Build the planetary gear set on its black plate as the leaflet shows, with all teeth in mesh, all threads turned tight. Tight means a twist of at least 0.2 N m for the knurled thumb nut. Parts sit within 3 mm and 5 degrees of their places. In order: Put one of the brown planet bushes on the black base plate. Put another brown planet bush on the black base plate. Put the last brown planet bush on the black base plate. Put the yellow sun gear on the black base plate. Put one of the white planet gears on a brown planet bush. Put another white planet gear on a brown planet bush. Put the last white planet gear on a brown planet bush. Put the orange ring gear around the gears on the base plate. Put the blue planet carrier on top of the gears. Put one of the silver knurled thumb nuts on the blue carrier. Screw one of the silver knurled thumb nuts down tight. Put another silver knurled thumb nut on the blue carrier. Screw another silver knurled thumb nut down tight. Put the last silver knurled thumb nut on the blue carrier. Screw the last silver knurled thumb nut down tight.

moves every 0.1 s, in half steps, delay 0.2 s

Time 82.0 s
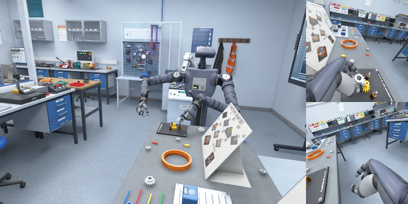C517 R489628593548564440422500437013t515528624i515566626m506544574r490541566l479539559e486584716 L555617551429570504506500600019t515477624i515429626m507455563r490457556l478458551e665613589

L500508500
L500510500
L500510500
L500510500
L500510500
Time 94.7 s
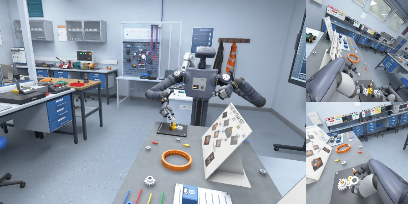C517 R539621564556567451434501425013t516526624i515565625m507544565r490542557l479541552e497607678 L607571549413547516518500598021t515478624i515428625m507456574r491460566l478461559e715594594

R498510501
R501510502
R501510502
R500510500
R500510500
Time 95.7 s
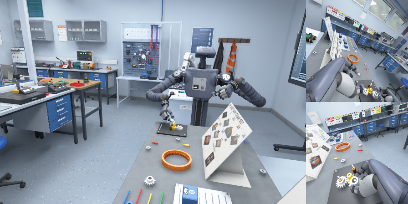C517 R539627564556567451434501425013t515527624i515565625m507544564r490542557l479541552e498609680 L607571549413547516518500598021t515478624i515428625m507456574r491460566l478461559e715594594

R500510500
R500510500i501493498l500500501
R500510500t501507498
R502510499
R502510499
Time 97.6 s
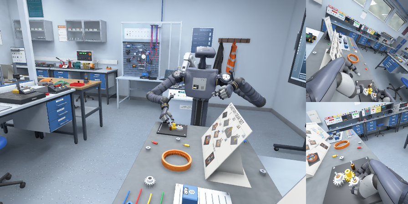C517 R539632564556567451434501425019t515523624i515568626m507545564r489543557l478542552e500611680 L607571549413547516518500598021t515478624i515428625m507456574r491460566l478461559e715594594

Rt500501500m500499507r500499504l501497504
Rm499500505r501497504l501499505
Rt500501500m499500504r501498503
R499500503r500499503l500500503
R498500501
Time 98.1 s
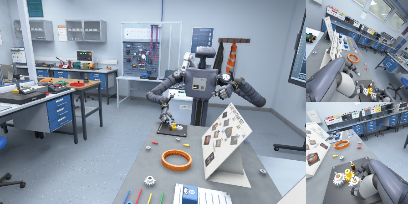C517 R539632564556567451434501425022t515522624i515573626m506543573r490540563l479539557e500611680 L607571549413547516518500598021t515478624i515428625m507456574r491460566l478461559e715594594

Rr500501502
Rl501500501
R502496499
R501484502
R501468502
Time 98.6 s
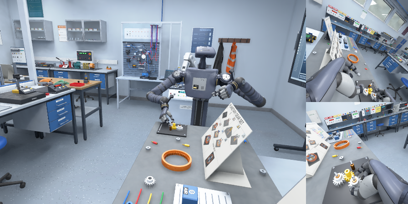C517 R539632564556567451434501425021t515522624i515573626m506543574r490540566l479539560e500611680 L607571549413547516518500598021t515478624i515428625m507456574r491460566l478461559e715594594

R500450500e486476490
R499438498
R498436501
R500438500
R500448500
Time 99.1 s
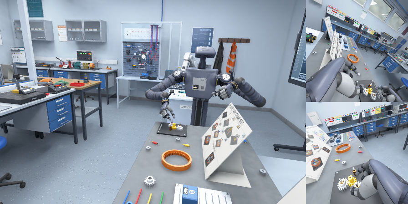C517 R539618564556567451434500425022t515522624i515573626m506543574r490540566l479539560e497605678 L607571549413547516518500598021t515478624i515428625m507456574r491460566l478461559e715594594

R500462500
R500478500
hold
hold
hold
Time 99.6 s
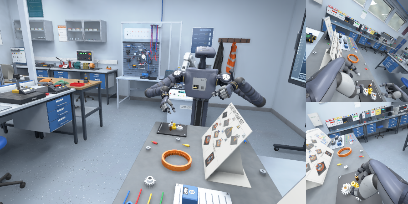C517 R539609564556567451434501425022t515522624i515573626m506543574r490540566l479539560e496602676 L607571549413547516518500598021t515478624i515428625m507456574r491460566l478461559e715594594

R499500503 B500500499
B500500492
L498500501 B500500482
B500500471
R496502501 B500500463
L496500501 B500500455
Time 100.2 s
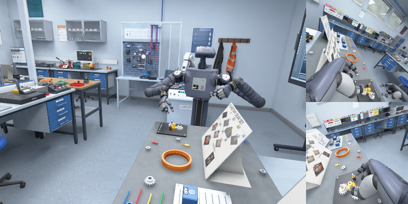C517 R532609568553567448430501429022t515522624i515573626m506543574r490540566l479539560e495602682 L600571550414547520523500597021t515478624i515428625m507456574r491460566l478461559e709594590

R498500501 B500500447
B500500440
R499498503 B500500435
B500500430
R499500503 L499498503 B500500426
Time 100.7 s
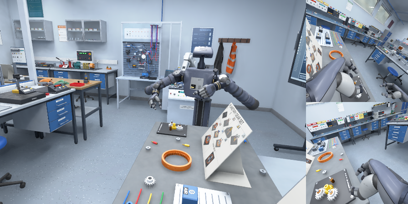C517 R508609590541567438417501445022t515522624i515573626m506543574r490540566l479539560e495602710 L569571558420547538543500590021t515478624i515428625m507456574r491460566l478461559e685594574

B500500423
B500500421
L500500500 B500500421
B500500421
B500500423
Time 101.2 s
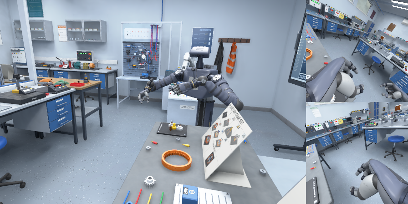C517 R482609629521567429404501472022t515522624i515573626m506543574r490540566l479539560e505602747 L532571580435547560567500574021t515478624i515428625m507456574r491460566l478461559e647594561

B500500426
B500500431
B500500436
B500500442
B500500448
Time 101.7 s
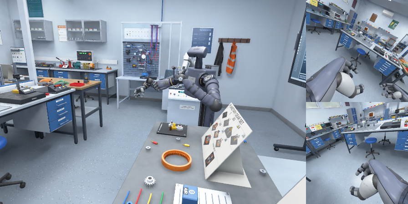C517 R470609671501567425400501499022t515522624i515573626m506543574r490540566l479539560e525602777 L504571610454547575585500553021t515478624i515428625m507456574r491460566l478461559e610594560

R501498497 B500500456
L501500497 B500500465
B500500474
R501500497 L503500497 B500500483
R501500496 L503500497 B501500492
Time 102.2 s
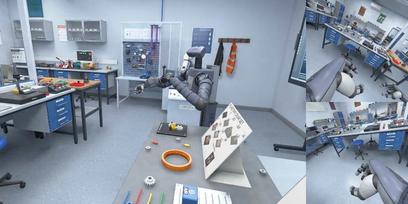C517 R468609695489567426401501515022t515522624i515573626m506543574r490540566l479539560e539602792 L492571629466547582592500539021t515478624i515428625m507456574r491460566l478461559e589594563

B503500499
B508500501
B515500501
B522500500
B529500500
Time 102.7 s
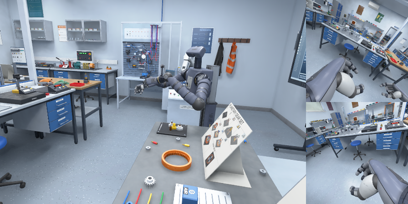C517 R465609696488567426401500516022t515522624i515573626m506543574r490540566l479539560e536602792 L489571630467547582593500537021t515478624i515428625m507456574r491460566l478461559e584594563

B535500500
B540500500
B546500500
B551500500
B556500500
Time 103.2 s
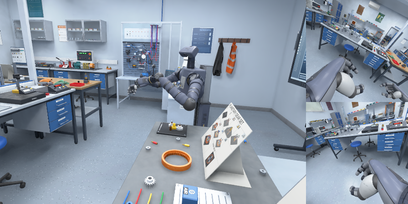C517 R445609692488567426401500516022t515522624i515573626m506543574r490540566l479539560e516602789 L468571627467547582593500538021t515478624i515428625m507456574r491460566l478461559e564594560

B560500500
B563500500
B566500500
B568500500
B570500500
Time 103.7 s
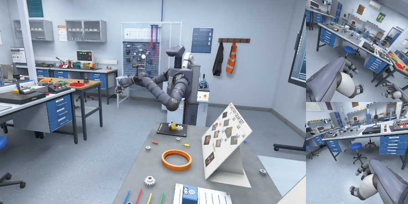C517 R411609687488567426401500516022t515522624i515573626m506543574r490540566l479539560e483602783 L435571621467547582593500538021t515478624i515428625m507456574r491460566l478461559e531594554

B571500500
B571500500
B570500500
B569500500
B568500500
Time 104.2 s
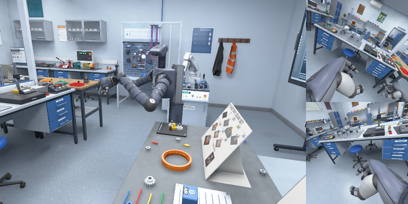C517 R372609681488567426401501516022t515522624i515573626m506543574r490540566l479539560e444602777 L396571615467547582593500537021t515478624i515428625m507456574r491460566l478461559e492594548

B565500500
B562500500
B558500500
B554500500
B550500501
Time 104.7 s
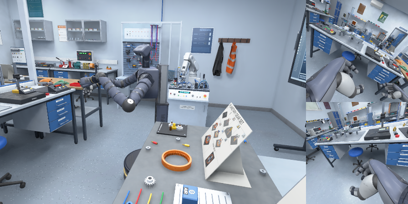C517 R337609675488567426401501516022t515522624i515573626m506543574r490540566l479539560e409602772 L360571610467547582593500537021t515478624i515428625m507456574r491460566l478461559e457594543

B544500501
B538500500
B533500500
B527500500
B520500500
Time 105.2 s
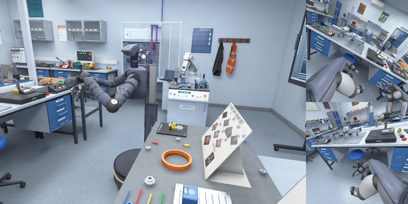C517 R314609671489567426401501516022t515522624i515573626m506543574r490540566l479539560e386602768 L337571606467547582593500538021t515478624i515428625m507456574r491460566l478461559e434594539

B512500500
B506500500
B502500502
B502500506
B504500511
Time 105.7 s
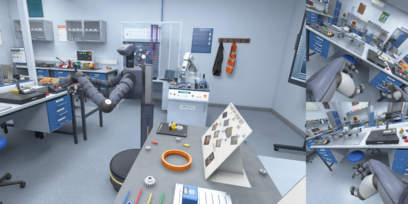C517 R308609670489567426401501516022t515522624i515573626m506543574r490540566l479539560e379602767 L331571605467547582593500538021t515478624i515428625m507456574r491460566l478461559e427594538

B506500517
R497502499 B508500522
R499500498 L501500497 B510501527
B512501532
B514501537
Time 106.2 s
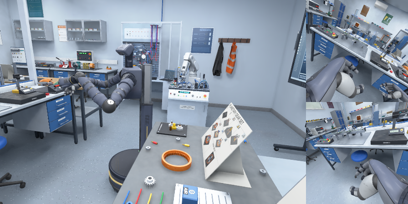C517 R304609659494567426400501509022t515522624i515573626m506543574r490540566l479539560e369602760 L333571595461547579590500544021t515478624i515428625m507456574r491460566l478461559e433594535

R499500498 B516501541
B517501545
B519501549
B521501554
R501500497 L501500497 B522501558
